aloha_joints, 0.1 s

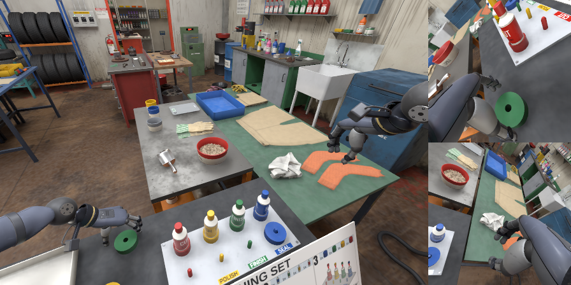R joints 130 71 -118 110 83 -64 38, 537 -343 1221, 1 0 -100, 100 4 1, 32, tips 15 23 124, 24 71 126, 6 71 125, -10 41 66, -22 40 59. L joints 56 68 -84 93 108 -38 -54, 483 314 904, 0 0 -100, -50 87 0, 89, tips 15 5 125, 24 -99 126, 7 -99 125, -10 -40 66, -22 -39 60. Torso joints 811. Base. Head 0 35. Camera 138 0 1539, 82 0 -57, 0 -100 0
[0.975, 1.191, -1.466, 1.624, 1.884, -0.655, -0.945, 0.93, 0.015, 0.005, 0.125, 0.024, -0.099, 0.126, 0.007, -0.099, 0.125, -0.010, -0.040, 0.066, -0.022, -0.039, 0.060, 2.265, 1.236, -2.065, 1.916, 1.443, -1.121, 0.668, 0.34, 0.015, 0.023, 0.124, 0.024, 0.071, 0.126, 0.006, 0.071, 0.125, -0.010, 0.041, 0.066, -0.022, 0.040, 0.059, 0.811, 0.000, 0.000, 0.000, -0.001, 0.612]

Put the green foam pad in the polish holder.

[0.966, 1.184, -1.471, 1.620, 1.872, -0.640, -0.937, 0.93, 0.015, 0.005, 0.125, 0.023, -0.099, 0.126, 0.006, -0.099, 0.125, -0.010, -0.040, 0.066, -0.021, -0.039, 0.060, 2.265, 1.236, -2.065, 1.916, 1.443, -1.121, 0.668, 0.34, 0.016, 0.024, 0.124, 0.024, 0.071, 0.125, 0.006, 0.071, 0.125, -0.010, 0.041, 0.066, -0.022, 0.040, 0.059, 0.811, 0.000, 0.000, 0.000, 0.002, 0.613]
